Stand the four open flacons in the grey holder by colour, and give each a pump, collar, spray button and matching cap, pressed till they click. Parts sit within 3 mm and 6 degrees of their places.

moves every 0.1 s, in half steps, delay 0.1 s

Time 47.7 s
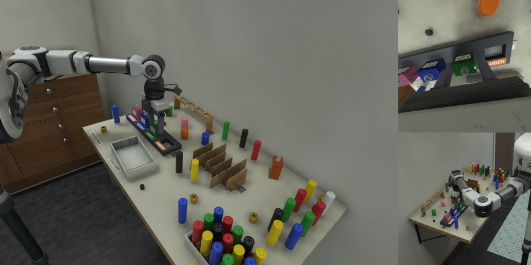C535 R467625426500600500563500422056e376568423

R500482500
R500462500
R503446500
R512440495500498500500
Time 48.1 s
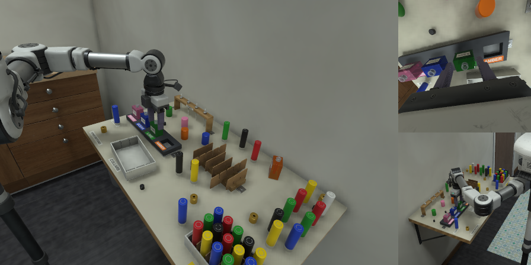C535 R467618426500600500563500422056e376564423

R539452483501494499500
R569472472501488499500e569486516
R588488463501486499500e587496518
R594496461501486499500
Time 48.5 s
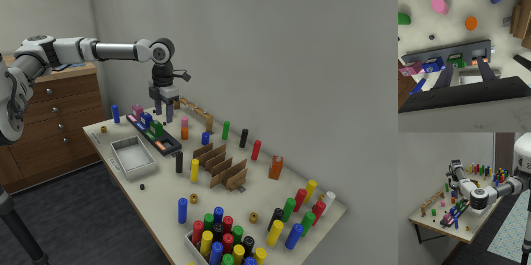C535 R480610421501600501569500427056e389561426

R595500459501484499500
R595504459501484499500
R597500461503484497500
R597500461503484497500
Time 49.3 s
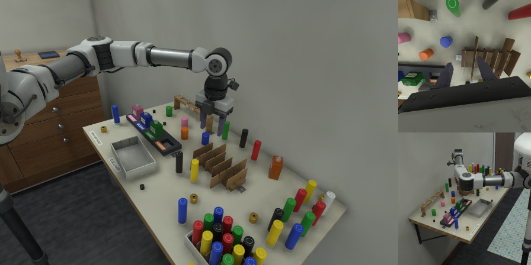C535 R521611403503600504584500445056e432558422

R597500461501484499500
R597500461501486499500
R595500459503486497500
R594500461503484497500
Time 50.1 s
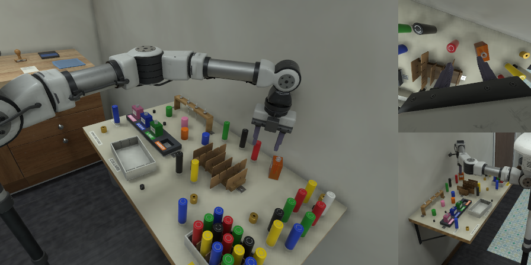C535 R562611386503600507594500466056e471557396

R550514481501492499500
R529514490501496499500
R511510498
hold
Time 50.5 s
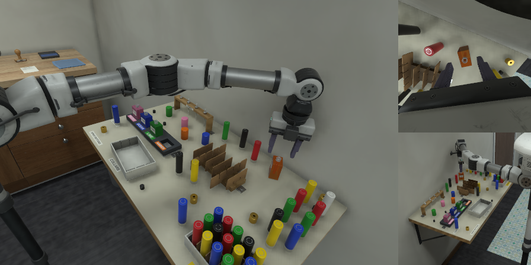C535 R569613383503600508595500470056e477558388

hold
hold
R500520500500500500492
R497542500
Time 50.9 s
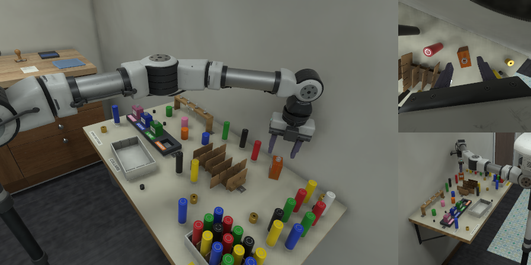C535 R570614383503600509595499470056e477558388

R497550500
R500544500
R500534500
R499526499
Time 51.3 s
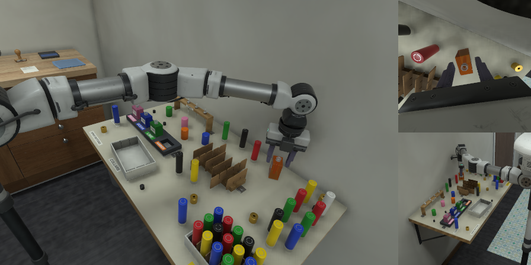C535 R569624383503600509595500470048e477563389

R500514500
hold
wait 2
R500500500500500500460
R500500500500500500460
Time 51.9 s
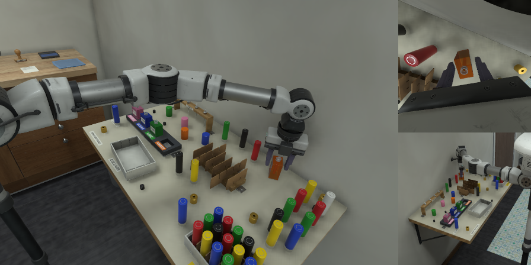C535 R569626383503600509595500470048e477564388

R500500500500500500460
R500500500500500500460
R500500500500500500470
hold
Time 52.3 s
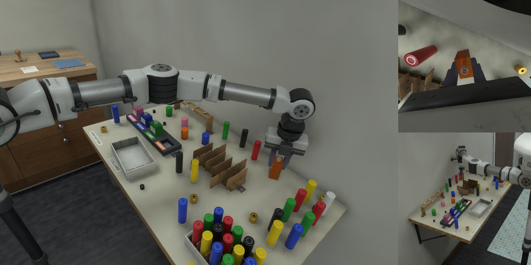C535 R569626383503600509595500470030e477564388

R500490500
R500472500
R494444503500496500500
R486418505500492500500e487470515
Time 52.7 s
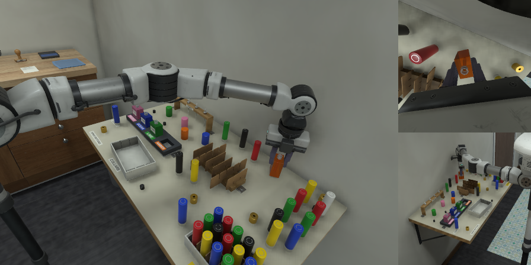C535 R569620383503600509596500471030e477561389

R467412511500486500500e474466531
R440426520500478500500e455464554
R418442526500474500500
R407458528499472501500
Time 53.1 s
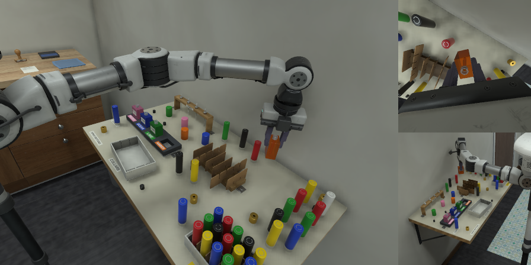C535 R557604387503600509599499485030e467554400

R402470529499472501500
R401478531500472503500
R399486532500470503500
R398492533499470501500
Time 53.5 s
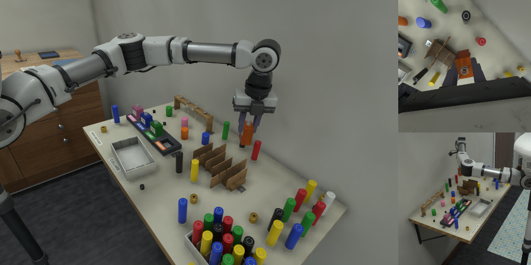C535 R536599394500600510600499506030e449551413

R398498533500472500500
R398500530500472500500
R398502530499470501500
R398508530499470501500
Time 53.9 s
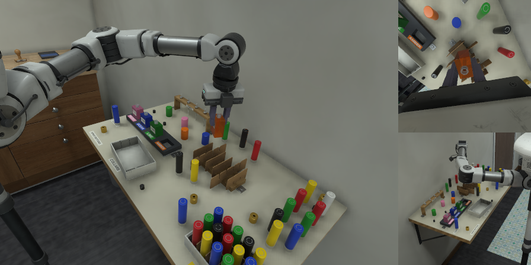C535 R514599401499600510596499527030e429550422

R398514530499472501500
R401520531499472501500
R404530531499472501500e406522512
R407542528500472500500e406526507
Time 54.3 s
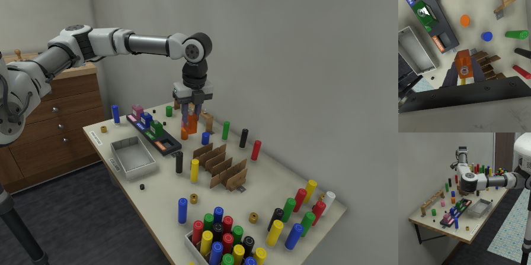C535 R496602406497600509590499545030e413552426

R418550523500472500500e418526502
R435556518499474501500e432530500
R458550514499482501500e460528498
R481540506500492500500
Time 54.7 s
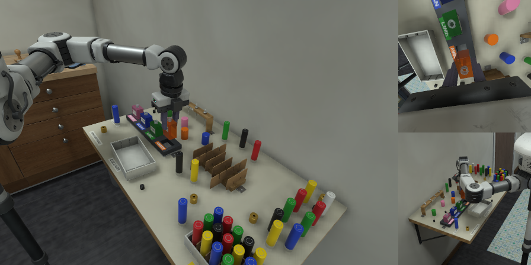C535 R479615412495600507578500562030e393559426

R493524501
hold
hold
hold
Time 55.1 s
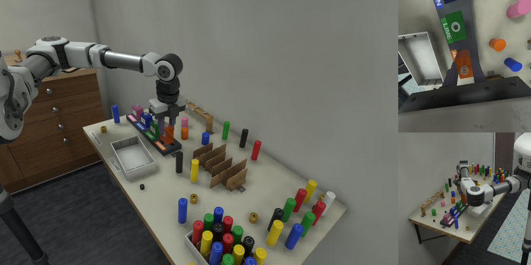C535 R478618412495600507578499563030e392561426

R503504500
R503510500
R500510500
R500510500
R500510500
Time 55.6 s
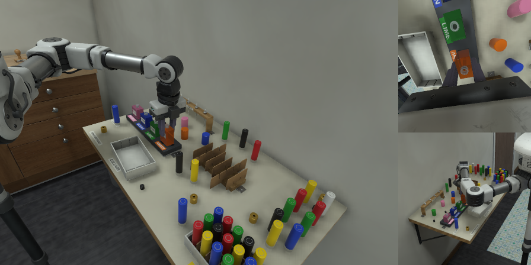C535 R478620412495600507578499563030e392562426

R500512500
R500514500
R500516500
R500516500
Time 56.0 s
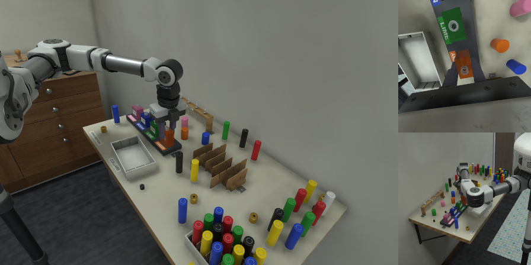C535 R478622412495600507578499563030e392563426

R500514500
R500508500
hold
hold
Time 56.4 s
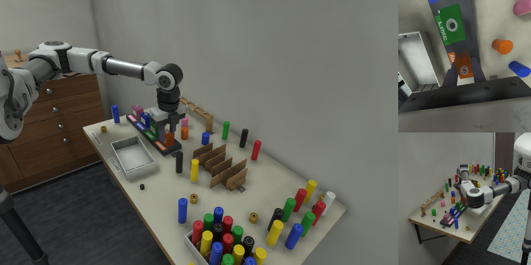C535 R478625412495600508578499563030e392564426

R500502500500498500510
hold
hold
hold
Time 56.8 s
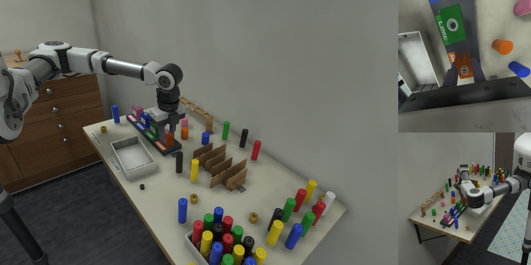C535 R478625412495600508577499563039e392564426

hold
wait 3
R500482500500504500500
R503462503500510500500
R505438512499520499500
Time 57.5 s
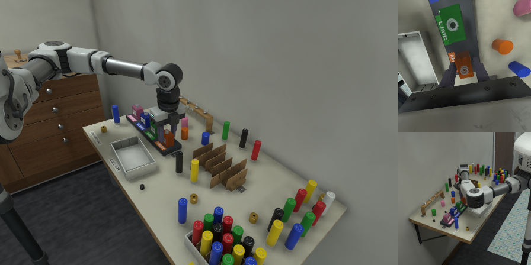C535 R478623412495600508579499562040e392562426

R507424523497528500500
R512436540497530500500
R517458555497530500500
R522480572497532500500
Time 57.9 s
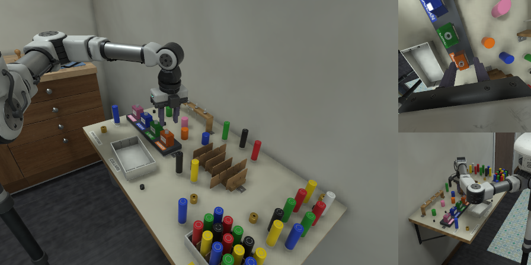C535 R480609418497600507589499545040e392556426

R526494585496534498500e515512502
R527500589497534497500
R527502589499536499500
R528500591499536499500
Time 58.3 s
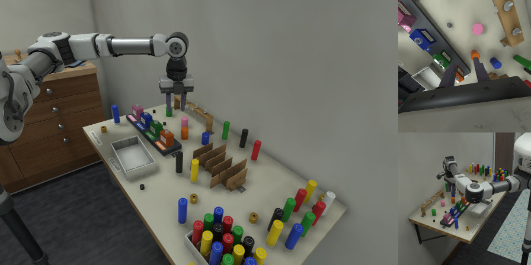C535 R486607436500600504598499521040e397558427

R528500591497536500500
R528500591497534500500
R527500589497534500500
R523500582500532500500
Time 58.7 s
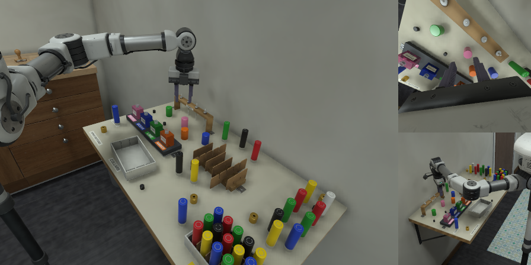C535 R492607456500600501600500495040e407558427

R521500570500528500500
R516500550500520500500
R508500530500512500500
R505500514
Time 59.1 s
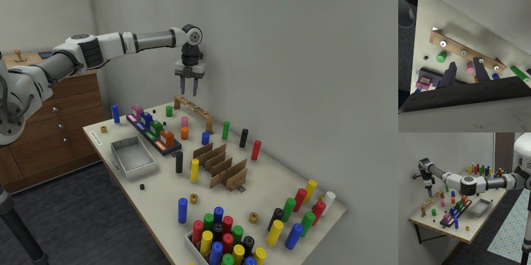C535 R496607469500600500597500477040e416558426

R501500504
hold
R500500500
hold
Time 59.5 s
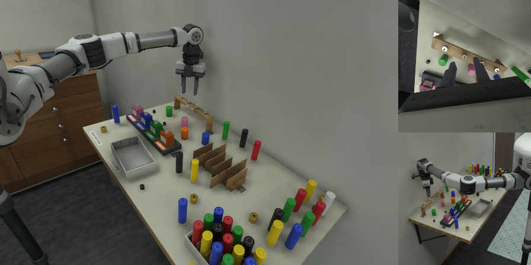C535 R496607470500600500597500476040e417558426

hold
hold
R501500499
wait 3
R500518500500500500493
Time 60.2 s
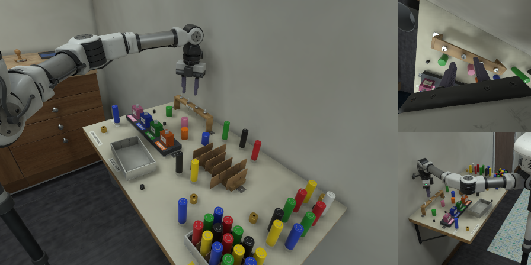C535 R496607470500600500597500476040e417558426

R497536500
R497542500
R500534500
R500528500
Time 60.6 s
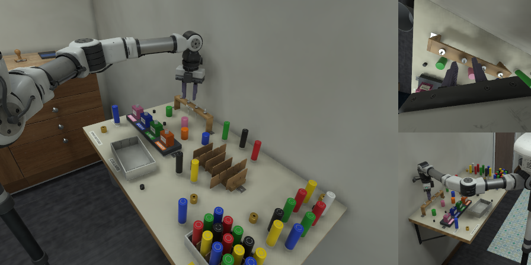C535 R496615470500600500597500476033e416561426

R500520500
R500510500
hold
hold
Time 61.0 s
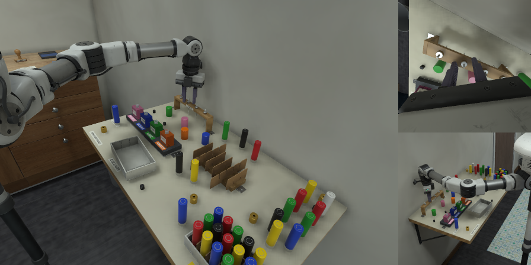C535 R496617470500600500597500476033e416563426

R500500500500502500467
hold
hold
hold
hold
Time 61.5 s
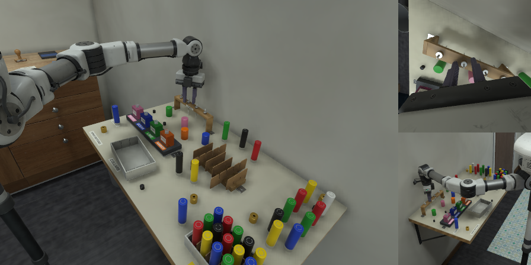C535 R496617470500600500597500475015e416563426

hold
R500498500
R500484500
R500462500
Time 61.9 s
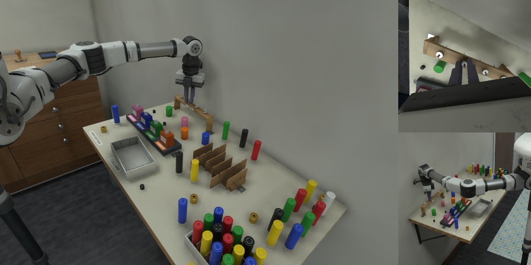C535 R496616470500600500597500475013e416562426

R501436501
R500418500
R499418499
R492430494
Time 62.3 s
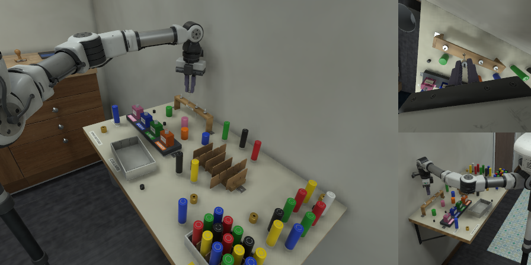C535 R496600470500600500597500475013e417554425

R469458477
R442480460
R425494450
R419498444e398512501
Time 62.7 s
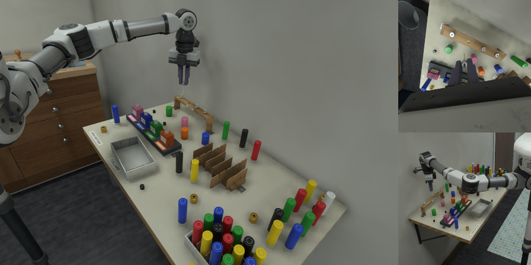C535 R485594463500600501597500475013e403551426

R418502439
R418502439e400490485
R418502442e403472477
R419500444
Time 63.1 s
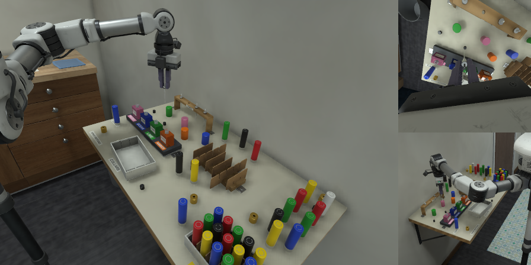C535 R470594451500600501597500475013e386552425

R428504447
R438508456
R462514473500500500500
R485520489
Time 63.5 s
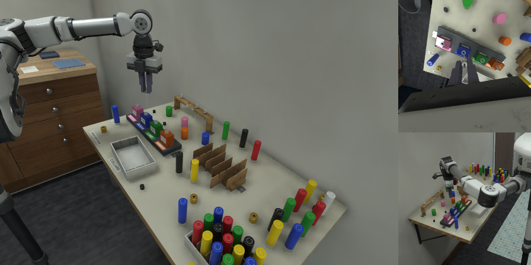C535 R455596441501600501597500475013e367550419

hold
R500506500
hold
hold
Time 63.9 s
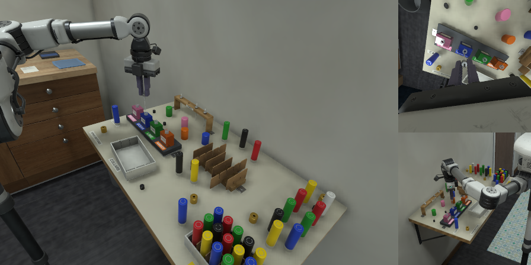C535 R454598441500600501597500475013e367551418

R503504500
R503510500
R503512500
R500512500
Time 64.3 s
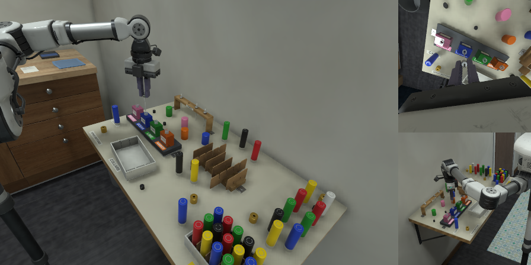C535 R455599441500600501597500475013e367552419

R500516500
R500522500
R500534500
R500544500
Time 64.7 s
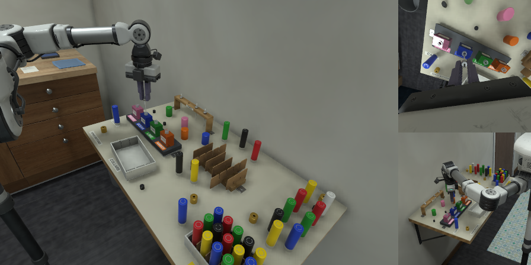C535 R455604441500600501597500475013e367554419

R500542500
R500536500
R500528500
R500524500
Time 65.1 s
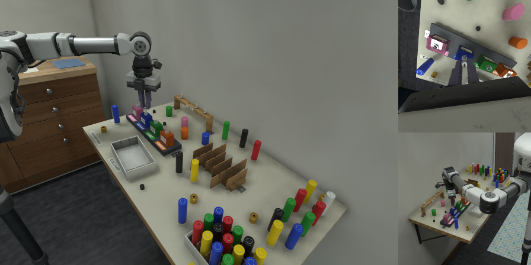C535 R455612441500600501597500475013e366558419

R500518500
R500514500
R500508500
hold
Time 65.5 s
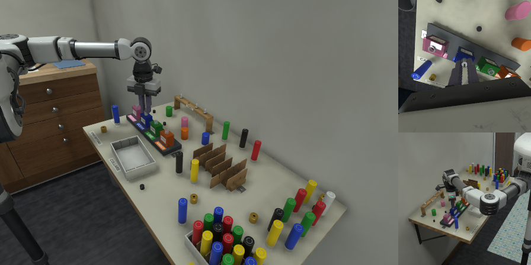C535 R455616441500600501597500475013e366560419

hold
R500500500499500501520
hold
hold
hold
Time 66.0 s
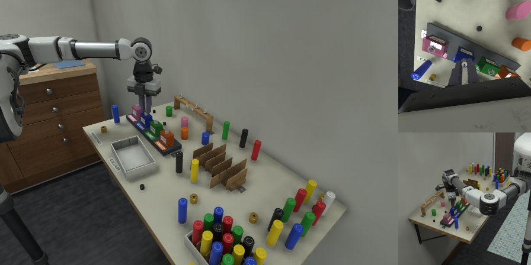C535 R455616441500600500597500475020e367560419

hold
hold
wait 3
R500480500
R504460502
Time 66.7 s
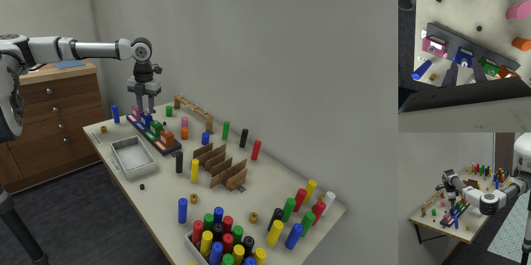C535 R455615441500600500597500475033e367559419

R531446513
R561444523
R585458531
R597474536
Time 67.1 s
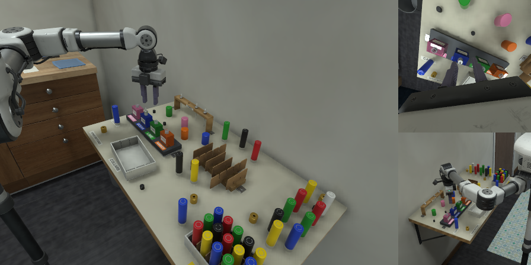C535 R464604444500600500597500475033e379553423

R600488539
R601498540
R600514539
R597528536
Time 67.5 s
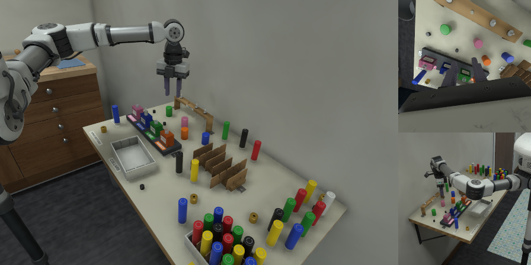C535 R486602452500600500597500475033e402552426

R583542532
R567550526
R543554518
R524550511
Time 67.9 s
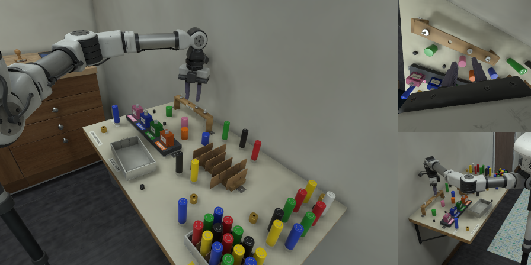C535 R502610458500600500597500475033e419557426

R511538506501498499500
R506524503
hold
hold
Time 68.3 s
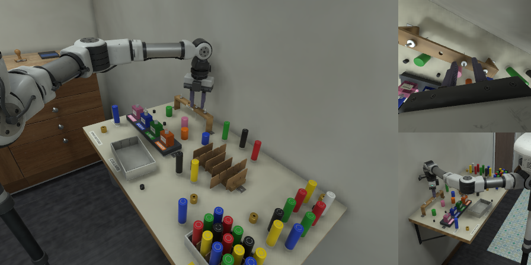C535 R504617459500600500597500476033e420560425

hold
R500502500
hold
R499502499
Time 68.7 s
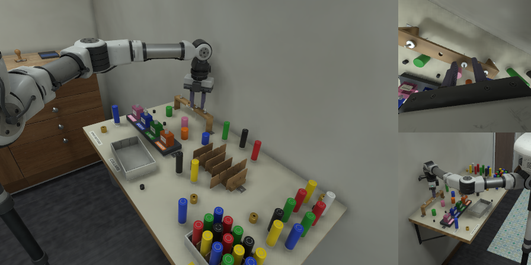C535 R504618459500600500597500476033e420560425

hold
hold
hold
R500500500500500500467
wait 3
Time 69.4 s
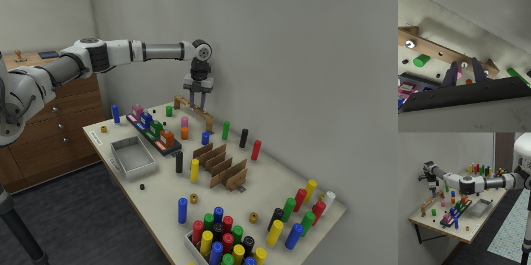C535 R504618459500600500597500476032e420560425

hold
hold
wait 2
R500492500
R500474500
